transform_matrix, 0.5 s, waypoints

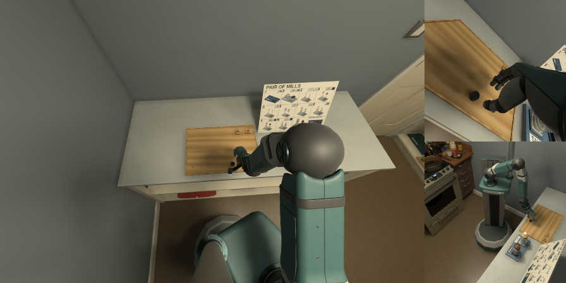R 241 448 80, -1 1 -100, 42 91 0, 38, tips 15 20 125, 24 74 126, 6 74 125. Base. Head 62 62. Camera -30 231 885, 22 42 -88, 88 -47 0
matrix: -0.908 0.420 -0.009 0.241 0.420 0.908 0.009 0.448 0.012 0.004 -1.000 0.080; gripper: 0.038; thumb: 0.015 0.020 0.125; index: 0.024 0.074 0.126; middle: 0.006 0.074 0.125
base: 0.000 0.000 0.000
head: 1.083 1.081

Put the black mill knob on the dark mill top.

matrix: -0.928 0.373 0.000 0.224 0.373 0.928 0.003 0.451 0.001 0.002 -1.000 0.071; thumb: 0.015 0.021 0.124; index: 0.024 0.074 0.125
